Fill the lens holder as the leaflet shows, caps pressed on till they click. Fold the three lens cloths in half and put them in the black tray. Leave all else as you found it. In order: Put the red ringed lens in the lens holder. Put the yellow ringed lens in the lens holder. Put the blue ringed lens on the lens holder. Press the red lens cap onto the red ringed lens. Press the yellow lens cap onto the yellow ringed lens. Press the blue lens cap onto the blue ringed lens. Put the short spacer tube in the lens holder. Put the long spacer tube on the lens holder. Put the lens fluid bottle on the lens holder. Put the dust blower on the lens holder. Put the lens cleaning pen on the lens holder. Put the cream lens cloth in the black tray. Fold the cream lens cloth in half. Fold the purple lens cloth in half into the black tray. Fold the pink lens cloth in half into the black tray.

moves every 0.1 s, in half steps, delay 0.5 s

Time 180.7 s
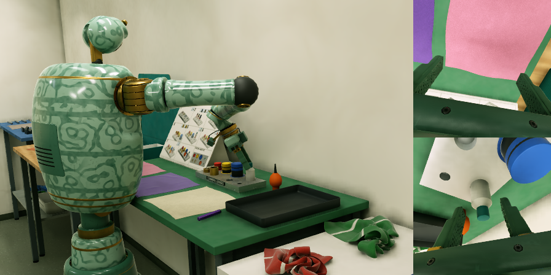C511 R533606670543590492518500598057e526534606 L419589751500600500450500586110e353521780

R544484453505504524503
R546490454503504523500
R543496460504506521500
R541504465504506517500
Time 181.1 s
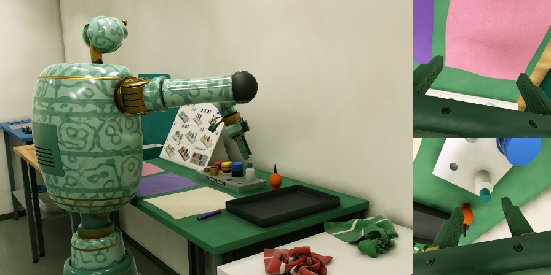C511 R534598667530595494519500598062e525531597 L419589751500600500450500586110e353521780

R539514469502506512503
R538522471502506510500
R532524475502504510500
R523520482501504507500
